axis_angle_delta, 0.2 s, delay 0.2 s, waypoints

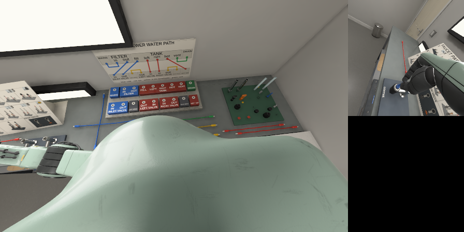R 446 764 1036, 5 6 -100, 58 81 8, 0, tips 20 45 149, 22 67 150, 8 53 80, -13 50 72. Base. Camera 86 -20 1641, 38 -14 -91, -34 -94 0

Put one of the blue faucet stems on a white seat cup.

position: 0.0 0.1 -1.1; rotation: -0.01 -0.03 1.00 1.0; thumb: 0.1 0.6 -0.2; index: 0.1 -0.6 -0.2; middle: 0.0 0.0 0.1; ring: 0.0 0.0 0.0
base: 0.0 0.0 0.1
